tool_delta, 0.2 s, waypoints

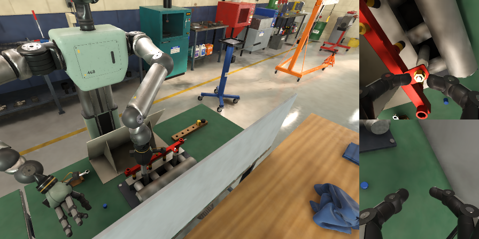R -312 692 317, 71 66 -23, 22 -51 -83, 30, tips 0 -25 144, 23 102 129, 0 23 146, -23 101 131. L -124 692 519, -2 99 12, 13 12 -98, 20, tips 0 19 129, 23 -103 129, 0 -18 130, -23 -103 129. Base. Camera 833, 3 61 79, 100 -5 0

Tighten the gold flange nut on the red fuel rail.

R500500500500500500501t500499500i500500500m500500500r500503497 L501500500500494452499t500499500i500500500m500500500r500500500 B500500500
